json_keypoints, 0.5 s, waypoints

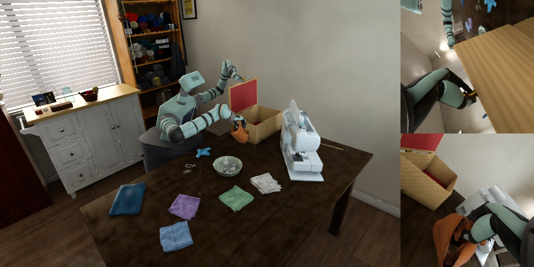R 600 -131 216, 15 15 -98, 69 69 21, 6, tips 10 31 103, 17 49 104, 4 51 105. L 506 315 395, 90 -4 -43, 3 100 -4, 1, tips 13 -30 104, 13 -50 105, 5 -38 53. Base. Camera 891 -1321 845, -38 80 -47, 92 39 -8
{"right": {"points": [581.5, -148.3, 333.4, 590.8, -139.6, 213.3, 608.8, -121.4, 218.9], "thumb": [9.6, 31.3, 103.1], "index": [17.1, 49.2, 104.5], "middle": [4.2, 51.0, 105.4]}, "left": {"points": [397.7, 319.5, 446.1, 506.3, 325.2, 394.4, 505.8, 304.3, 395.2], "thumb": [12.8, -30.4, 104.1], "index": [13.5, -49.8, 105.4], "middle": [5.3, -38.0, 53.1]}, "base": [0.0, 0.0, 0.000]}

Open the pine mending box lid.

{"right": {"points": [581.3, -148.4, 333.5, 592.8, -137.6, 214.2, 606.6, -123.7, 218.4], "thumb": [13.8, 44.0, 98.3], "index": [17.1, 42.2, 102.3], "middle": [4.1, 45.3, 103.0]}, "left": {"points": [384.5, 327.0, 442.5, 493.9, 331.1, 392.4, 493.4, 311.0, 393.7], "thumb": [13.9, -40.9, 100.8], "index": [14.8, -38.8, 101.8], "middle": [5.3, -37.5, 53.5]}, "base": [0.1, 0.1, 0.000]}
